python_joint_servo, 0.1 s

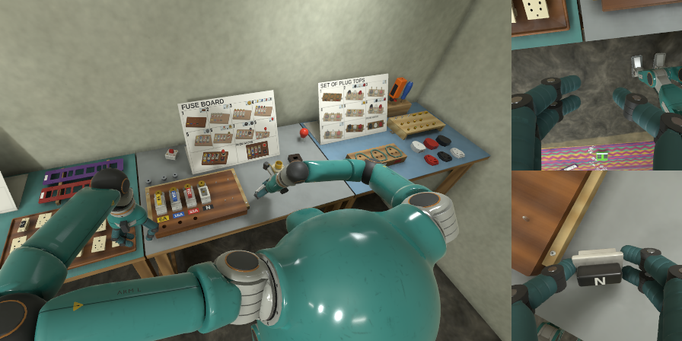R joints 62 34 -59 120 -141 86 -32, 435 6 64, 47 26 -84, 48 -88 0, 44, tips 0 -29 145, 12 31 147, -12 32 146. L joints 69 116 -65 124 -73 76 -74, 300 441 173, 1 0 -100, -16 -99 0, 32, tips 0 25 145, 12 -24 147, -12 -24 147. Torso joints 485. Base. Camera -149 305 856, 63 -29 -72, -35 -93 6
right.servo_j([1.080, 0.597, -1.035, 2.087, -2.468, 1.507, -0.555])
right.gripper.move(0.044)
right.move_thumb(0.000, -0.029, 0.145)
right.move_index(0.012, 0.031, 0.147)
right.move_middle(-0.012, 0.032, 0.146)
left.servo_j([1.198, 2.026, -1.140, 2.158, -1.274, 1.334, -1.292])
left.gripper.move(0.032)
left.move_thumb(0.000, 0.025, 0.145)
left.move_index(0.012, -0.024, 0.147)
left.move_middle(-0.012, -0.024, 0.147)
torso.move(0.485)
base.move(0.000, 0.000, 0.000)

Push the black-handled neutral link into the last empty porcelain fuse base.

right.servo_j([1.208, 0.473, -1.079, 1.961, -2.392, 1.752, -0.144])
right.gripper.move(0.029)
right.move_thumb(0.000, -0.003, 0.135)
right.move_index(0.012, 0.005, 0.139)
right.move_middle(-0.012, 0.014, 0.142)
left.servo_j([1.200, 2.030, -1.138, 2.159, -1.271, 1.333, -1.294])
left.move_thumb(0.000, 0.026, 0.146)
